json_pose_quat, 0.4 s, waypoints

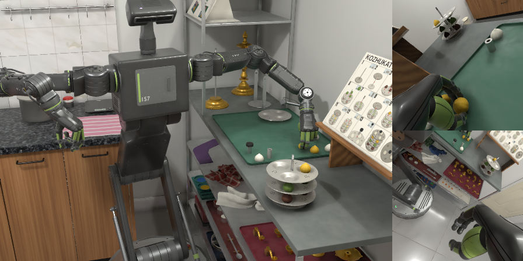R 277 -378 224, -7 -22 -97, 26 94 -23, 18, tips 15 31 124, 23 63 126, 6 63 125, -10 40 66, -21 39 60. L 250 610 24, 3 -2 -100, -88 48 -3, 26, tips 15 -25 124, 23 -66 125, 6 -66 125, -10 -40 63, -21 -39 56. Base. Camera 1650 -538 800, -84 38 -37, 42 91 -1
{"right": {"position": [0.277, -0.378, 0.224], "rotation": [0.019, -0.133, -0.984, 0.114], "gripper": 0.018, "thumb": [0.015, 0.031, 0.124], "index": [0.023, 0.063, 0.126], "middle": [0.006, 0.063, 0.125], "ring": [-0.010, 0.040, 0.066], "little": [-0.021, 0.039, 0.060]}, "left": {"position": [0.250, 0.610, 0.024], "rotation": [0.007, -0.510, 0.860, -0.016], "gripper": 0.026, "thumb": [0.015, -0.025, 0.124], "index": [0.023, -0.066, 0.125], "middle": [0.006, -0.066, 0.125], "ring": [-0.010, -0.040, 0.063], "little": [-0.021, -0.039, 0.056]}, "base": [0.000, 0.000, 0.000]}

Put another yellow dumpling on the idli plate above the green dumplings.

{"right": {"position": [0.278, -0.378, 0.223], "gripper": 0.017, "thumb": [0.015, 0.032, 0.124], "ring": [-0.010, 0.041, 0.066]}, "left": {"position": [0.255, 0.583, 0.074], "rotation": [0.006, -0.513, 0.859, -0.015], "gripper": 0.010, "thumb": [0.016, -0.036, 0.122], "index": [0.023, -0.060, 0.124], "middle": [0.006, -0.060, 0.124], "ring": [-0.010, -0.040, 0.059], "little": [-0.021, -0.040, 0.053]}}
